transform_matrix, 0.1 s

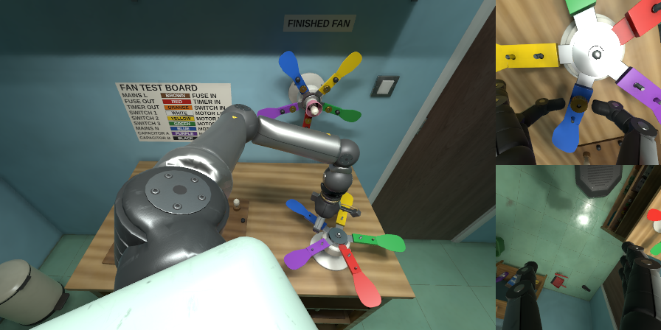R 522 -270 453, 0 0 -100, 0 100 0, 126, tips 0 -75 145, 23 74 147, 0 74 147, -23 74 147. L 514 352 117, 6 4 -100, -86 -51 -7, 36, tips 0 28 129, 23 -102 129, 0 -26 130, -23 -102 129. Base. Head 64 42. Camera 92 76 785, 32 66 -67, 90 -44 0
right matrix: -1.000 0.000 -0.002 0.522 0.000 1.000 -0.001 -0.270 0.002 -0.001 -1.000 0.453; gripper: 0.126; thumb: 0.000 -0.075 0.145; index: 0.023 0.074 0.147; middle: 0.000 0.074 0.147; ring: -0.023 0.074 0.147
left matrix: 0.513 -0.856 0.063 0.514 -0.859 -0.511 0.037 0.352 0.001 -0.072 -0.997 0.117; gripper: 0.036; thumb: 0.000 0.028 0.129; index: 0.023 -0.102 0.129; middle: 0.000 -0.026 0.130; ring: -0.023 -0.102 0.129
base: 0.000 0.000 0.000
head: 1.114 0.739

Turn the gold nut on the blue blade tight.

right matrix: -1.000 0.000 -0.001 0.522 0.000 1.000 0.000 -0.270 0.001 0.000 -1.000 0.453
left matrix: 0.511 -0.857 0.063 0.513 -0.860 -0.510 0.036 0.354 0.001 -0.072 -0.997 0.117; gripper: 0.032; thumb: 0.000 0.024 0.129; middle: 0.000 -0.023 0.130
